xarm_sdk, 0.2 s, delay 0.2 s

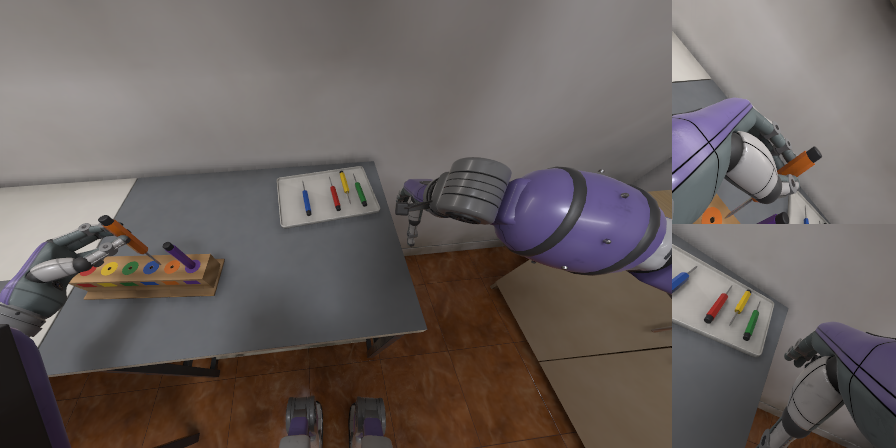R 457 -158 915, 0 0 -100, 100 0 0, 96, tips 15 -12 123, 21 106 124, 4 106 125, -13 107 122. L 357 369 998, 63 -78 -8, -77 -63 7, 12, tips 15 -32 124, 24 -60 125, 6 -59 125, -10 -42 56. Base. Head 0 54. Camera 153 0 1319, 58 0 -81, 0 -100 0
right.set_servo_cartesian([457.3, -158.2, 915.1, -180.0, 0.0, 90.0])
right.set_gripper_position(850)
right.move_thumb(14.9, -12.0, 123.1)
right.move_index(21.1, 105.7, 124.2)
right.move_middle(3.9, 106.3, 125.3)
right.move_ring(-12.6, 106.7, 121.6)
left.set_servo_cartesian([357.0, 369.4, 998.2, 139.6, -84.1, -10.5])
left.set_gripper_position(109)
left.move_thumb(15.4, -32.5, 124.3)
left.move_index(23.8, -60.1, 124.8)
left.move_middle(5.7, -59.5, 125.3)
left.move_ring(-10.0, -42.0, 55.8)
base.move(0.0, 0.0, 0.0)
head.move(0.0, 54.4)

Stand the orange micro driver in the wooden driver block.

left.set_servo_cartesian([357.0, 368.9, 980.3, 141.0, -83.9, -12.1])
left.set_gripper_position(3)
left.move_thumb(17.2, -49.9, 118.7)
left.move_index(22.6, -53.1, 122.5)
left.move_middle(5.8, -51.7, 121.8)
left.move_ring(-9.9, -42.1, 55.7)
base.move(-0.3, 0.0, 0.0)
